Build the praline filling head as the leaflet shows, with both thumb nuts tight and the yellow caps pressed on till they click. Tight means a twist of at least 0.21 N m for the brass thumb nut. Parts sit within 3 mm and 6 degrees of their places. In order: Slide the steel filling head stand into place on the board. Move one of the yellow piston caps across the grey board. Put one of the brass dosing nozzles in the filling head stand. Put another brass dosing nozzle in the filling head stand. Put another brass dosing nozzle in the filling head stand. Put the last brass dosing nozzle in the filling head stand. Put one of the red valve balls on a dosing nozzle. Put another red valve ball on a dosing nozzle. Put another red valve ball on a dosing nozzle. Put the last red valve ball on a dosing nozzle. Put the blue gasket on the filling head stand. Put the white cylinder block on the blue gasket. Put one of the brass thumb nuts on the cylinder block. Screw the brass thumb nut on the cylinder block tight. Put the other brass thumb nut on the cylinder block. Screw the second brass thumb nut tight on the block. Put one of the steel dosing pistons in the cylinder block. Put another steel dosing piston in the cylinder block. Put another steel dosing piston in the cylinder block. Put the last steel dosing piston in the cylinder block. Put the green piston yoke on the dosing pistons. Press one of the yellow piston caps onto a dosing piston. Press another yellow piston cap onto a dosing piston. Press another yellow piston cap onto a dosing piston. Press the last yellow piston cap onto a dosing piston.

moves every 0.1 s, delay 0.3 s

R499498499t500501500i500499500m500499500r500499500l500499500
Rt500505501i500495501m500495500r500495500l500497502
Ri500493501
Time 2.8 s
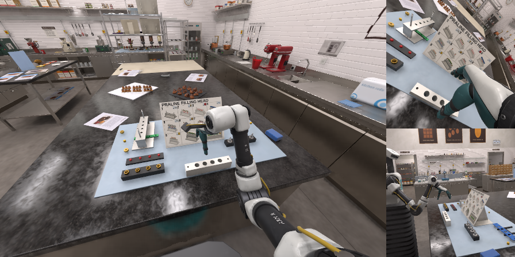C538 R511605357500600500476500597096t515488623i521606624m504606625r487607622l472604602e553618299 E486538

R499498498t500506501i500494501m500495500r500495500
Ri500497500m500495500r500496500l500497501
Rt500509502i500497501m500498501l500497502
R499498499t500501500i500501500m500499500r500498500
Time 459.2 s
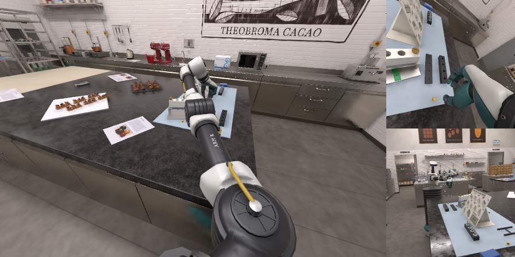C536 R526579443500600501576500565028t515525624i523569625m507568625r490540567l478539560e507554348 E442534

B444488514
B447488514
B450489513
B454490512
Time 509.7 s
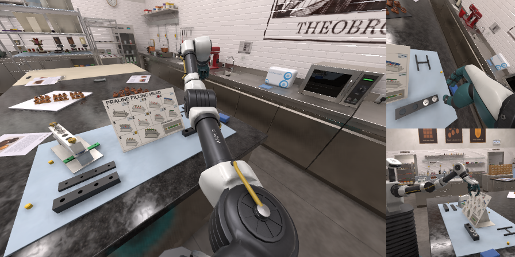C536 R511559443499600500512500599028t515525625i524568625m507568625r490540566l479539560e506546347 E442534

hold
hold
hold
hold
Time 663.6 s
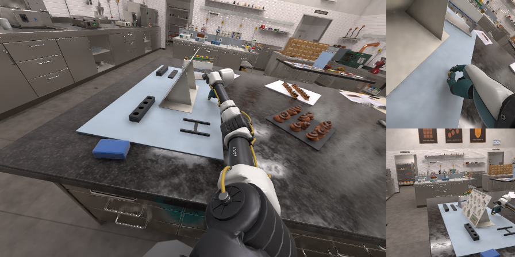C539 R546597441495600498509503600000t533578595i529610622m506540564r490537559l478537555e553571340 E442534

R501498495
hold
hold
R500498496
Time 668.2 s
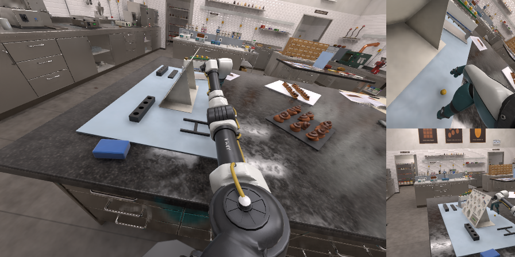C539 R544586445500600500509500600096t515491623i524604625m506600625r491540566l478539560e536564344 E442534

R501501497t500515500i500487500m500488500
R502501497500501500500t500514500i500488500m500488500
R501501497t500510500i500488500m500488500
R501502497500501500500t500499500i500499500m500499500
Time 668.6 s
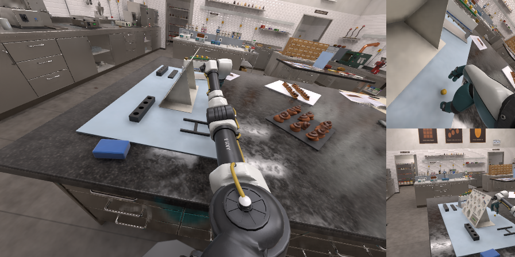C539 R544587445500600500510500600062t515509624i524586625m506586625r491540566l479539560e536564344 E442534

R501502498t500506499i499496499m500496499r499500499l500501499
R501501498500501500500t500503500i500496500m500495500r499500500l501500500
R501501497m500495500r500500501
R501501497501501500500t500501500i500499500m500499500r500500501
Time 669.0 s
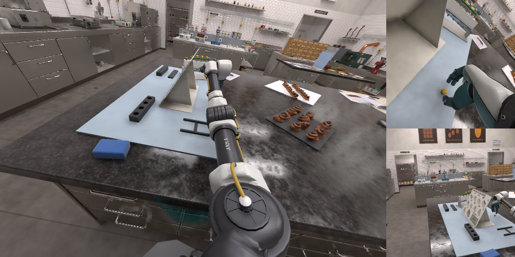C539 R544588445500600500511500599038t515521624i524573625m506574625r491540566l479539560e535564344 E442534

Rt501512497i499495498m500495498r500500498l500500498
Rt500501500i500499500m500499500r499500500l500500499
Rt500505499i500496500m500497499r500500499l500500499
Rt499494502i500502501m500502501r500500501l500500501
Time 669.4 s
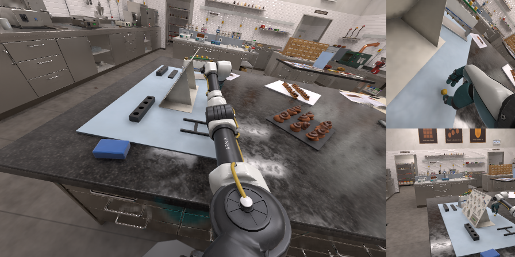C539 R545590446500600500512500599028t515526624i524569625m506569625r490540566l479539560e535564344 E442534

hold
R501501496r500500501
R502507496t500498500
R502512496500501500500
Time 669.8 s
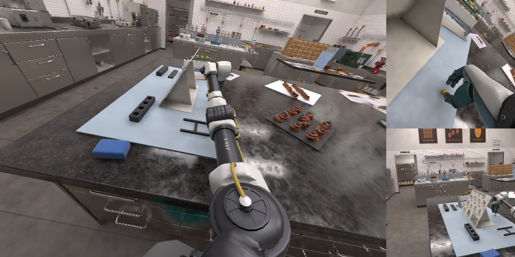C539 R545590446500600500512500599023t515529624i523567625m506567625r490540565l479539559e535564344 E442534

R501512496
R500510496500500500500t500506500i500495500m500495500
R500506496t500505500
R500503496t500505500i500495500m500495500
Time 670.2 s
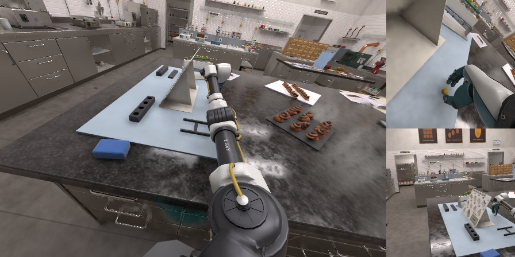C539 R545593446500600500513500599028t515526624i523568625m506568625r490540566l478539560e537567344 E442534

Rt500504500i500495500m500495500
Rt500504500i500495500m500495500
Rt500505500i500495500m500495500
Rt500500499i500495500m500495500
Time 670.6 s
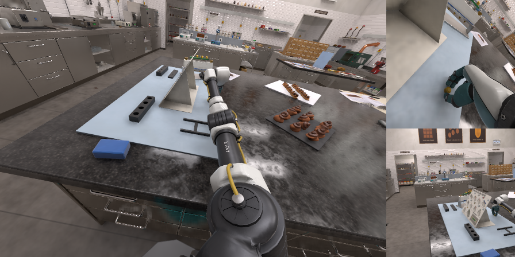C539 R545596446500600500513500599017t515531624i523563625m506563625r490540566l478539560e539569343 E442534

Rt501506498i500497499m500497499
Rt502516495i499494498m499495497r500500498l501501498
Rt503524491i498492496m499492495r500500497
Rt502523491i498490496m499491495r500500497l501500497
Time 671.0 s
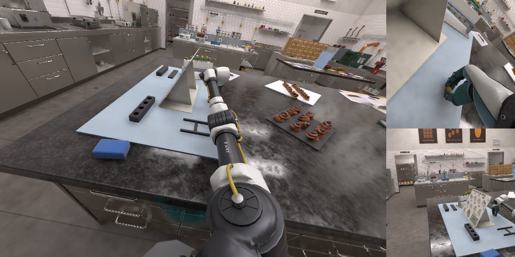C539 R545596446500600500513500599011t515532625i524558626m506558626r490540566l478539560e539569343 E442534

Rt502521492i498488495m500489495r500500497l500500498
R500492495r500500497l500500498
R500483495r500500497l500500498
R500470491t501520492i497489496r500500497l501501498
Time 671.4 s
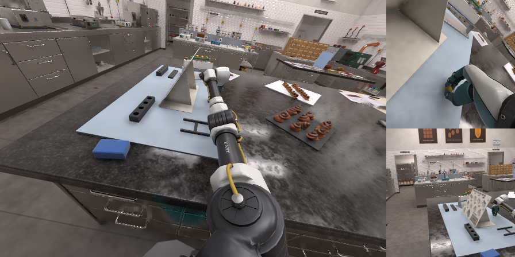C539 R545596446500600500513500599007t516537623i524558625m505559625r490540563l479540557e539569343 E442534

R500460487
R500452483r500501497l500501498
R500447481
R499445479
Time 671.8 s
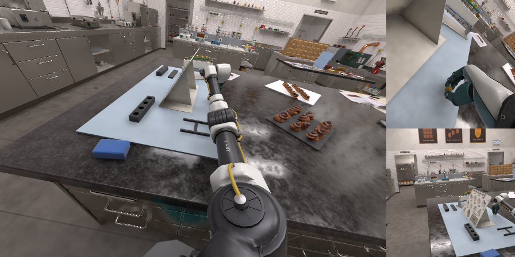C539 R545589444500600500513500599007t516536624i524558625m506559625r490540559l479540554e538566344 E442534

R499445479r500501499l500501498
R499450480
R499456481
R499467483r499502499
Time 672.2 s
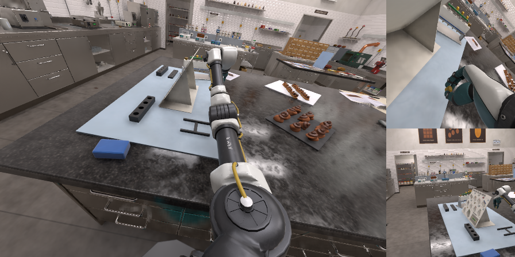C539 R545568438500600500513500599007t515536624i524558625m506559625r490541557l478541552e535559345 E442534

R499476486
R500487490
hold
hold
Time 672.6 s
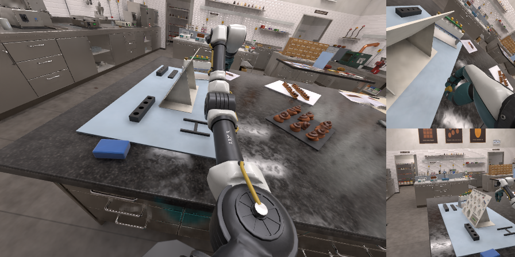C539 R544552432500600500513500599007t515536624i524558625m506559625r490543556l478542551e530551345 E442534

hold
R500498497
R500497497
R501492497e499492499
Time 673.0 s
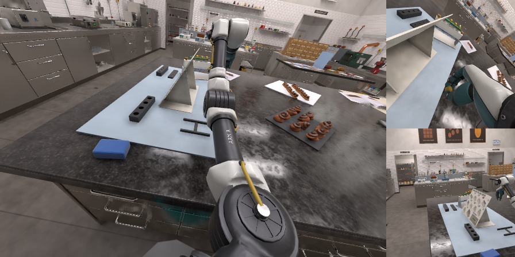C539 R544550430500600500513500599007t515536624i524558625m506559625r490543556l478542551e530551345 E442534

R501486497e500484498
R501478497e501475496
R501473497e501468495
R501469497e499461495
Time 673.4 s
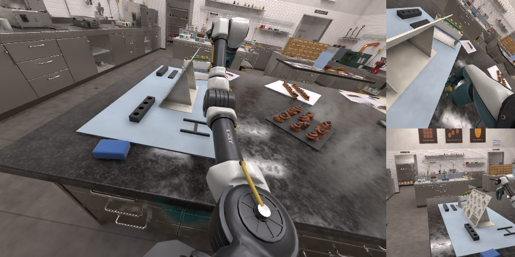C539 R543550431500600500513500599007t515536624i524558625m506559625r490543556l478542551e529550345 E442534

R500470498e499463495
R499472498e500466495
R499476498e502471496
R500476498e502471496
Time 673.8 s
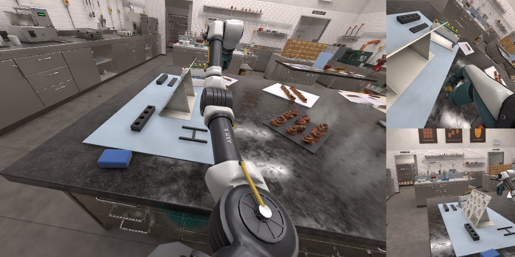C538 R539550433500600500512500599007t515536624i524558625m506559625r490543556l478542551e524549346 E442534

R501477498e502472496
R500476497e502471496
R499477497e502472497
R499477498e502472497
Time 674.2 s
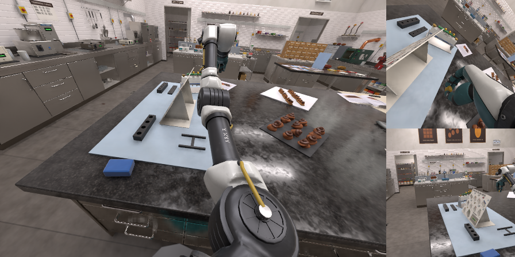C537 R534551436500600500512500599007t515536624i524558625m506559625r490543556l478542551e520546347 E442534

R499478498t500519493i498488495m499488494e502473497
R500480498e503476498
R500486497e504485499
R500494498e504493499
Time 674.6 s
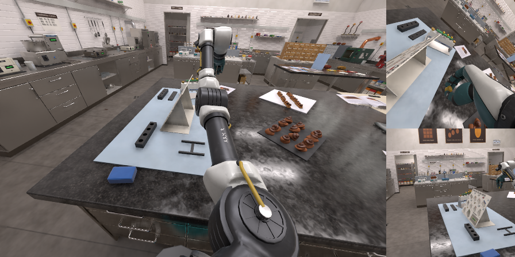C536 R531552438500600500512500599007t515536624i524558625m506559625r490543556l478542551e517547348 E442534

hold
Rt502520492i497491496
hold
R500497496
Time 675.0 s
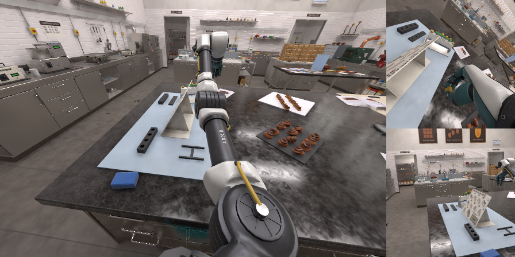C536 R528555440500600500512500599007t514536624i524556624m505558625r490543556l478542551e516548349 E442534

hold
B502502499
B507509495
B515520490
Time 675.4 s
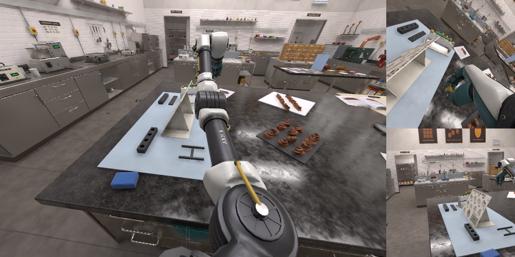C536 R528554440500600500512500599007t514536624i523557625m505559625r490543556l478542551e516548349 E442534

B523531485
B529540481
R493497495500500499500 B534546478
R499500497 B539552475
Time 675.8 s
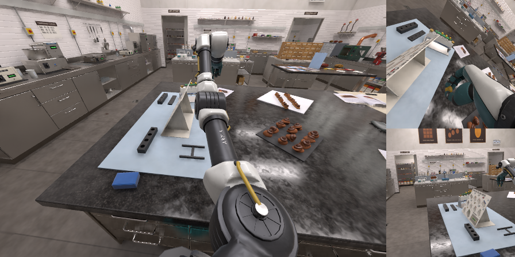C536 R528555439499600500512500599007t514536624i523557625m505559625r490543556l478542551e515548348 E442534

R501501498 B541554474
B541553474
B539550476
B535545478
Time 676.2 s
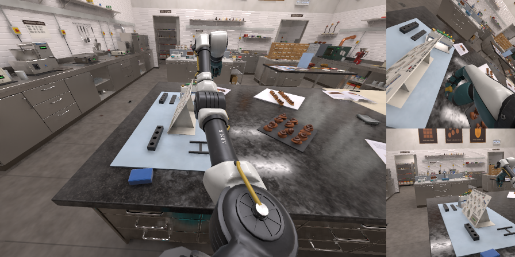C536 R528554439500600500512500599007t514536624i523557625m505559625r490543556l478542551e516548349 E442534

R503499499 B529539481
B522530485
B515521490
B507510495
